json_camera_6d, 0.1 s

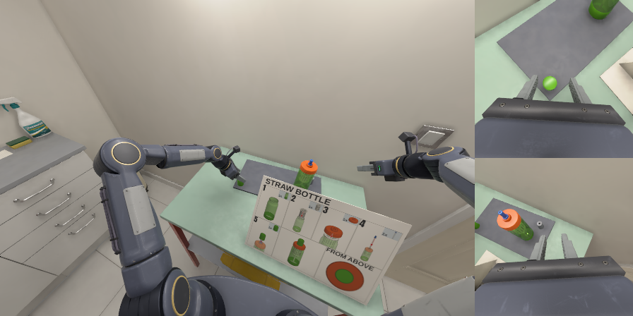R 486 38 598, -8 10 99, 99 -8 9, 30. L 16 88 802, 56 47 69, 37 60 -71, 64. Base. Camera 686, 0 -75 -67
{"right": {"position": [0.486, 0.038, 0.598], "rotation": [-0.090, -0.992, 0.089, 0.993, -0.082, 0.085], "gripper": 0.030}, "left": {"position": [0.016, 0.088, 0.802], "rotation": [0.745, -0.647, -0.164, 0.369, 0.603, -0.707], "gripper": 0.064}, "base": [0.000, 0.000, 0.000]}

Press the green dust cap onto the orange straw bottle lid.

{"right": {"position": [0.487, 0.038, 0.598], "rotation": [-0.089, -0.992, 0.089, 0.993, -0.082, 0.085], "gripper": 0.030}, "left": {"position": [-0.001, 0.094, 0.806], "rotation": [0.756, -0.644, -0.117, 0.410, 0.604, -0.683], "gripper": 0.064}, "base": [0.000, 0.000, 0.000]}
